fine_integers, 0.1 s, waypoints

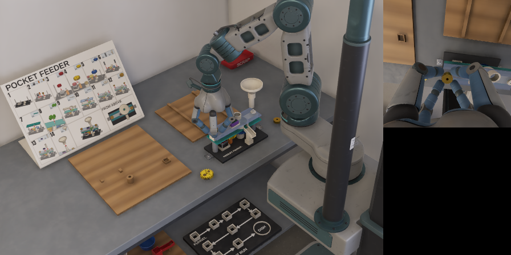R 438 143 106, 0 0 -100, -62 -79 0, 28, tips 0 -23 156, 24 0 157, 0 24 157, -23 0 157. Base. Camera -590 934 1148, 65 -44 -62, -61 -79 -8
43820,14345,10603,-29659,10283,53,2768,0,-2307,15635,2353,0,15673,0,2361,15663,-2307,0,15679,0,0,0

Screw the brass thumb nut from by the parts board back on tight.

43804,14314,10560,-31129,4123,53,3288,0,-2552,15684,2608,0,15774,0,2555,15712,-2515,0,15677,-1,0,0
